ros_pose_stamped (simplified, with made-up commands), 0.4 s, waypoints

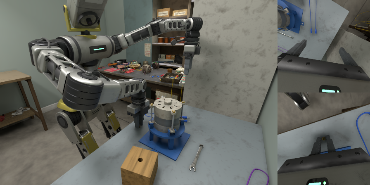R 342 -37 17, 0 0 -100, 26 97 0, 19. L 518 194 258, 0 0 -100, 0 100 0, 110. Base. Camera 592 -541 426, -41 83 -39, 90 43 -2
right_pose: {position: {x: 0.3423, y: -0.0368, z: 0.0166}, orientation: {x: 0.130, y: 0.991, z: -0.001, w: 0.001}}
right_gripper: {position: 0.0190}
left_pose: {position: {x: 0.5179, y: 0.1941, z: 0.2585}, orientation: {x: 0.000, y: 1.000, z: 0.000, w: 0.000}}
left_gripper: {position: 0.1100}
base: {forward: 0.0000, left: 0.0000, turn_left: 0.000}

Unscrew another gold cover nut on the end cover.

right_pose: {position: {x: 0.3423, y: -0.0368, z: 0.0766}, orientation: {x: 0.393, y: 0.919, z: -0.001, w: 0.001}}
left_pose: {position: {x: 0.5179, y: 0.1941, z: 0.2586}, orientation: {x: 0.000, y: 1.000, z: 0.000, w: 0.000}}
base: {forward: -0.0006, left: -0.0001, turn_left: 0.000}
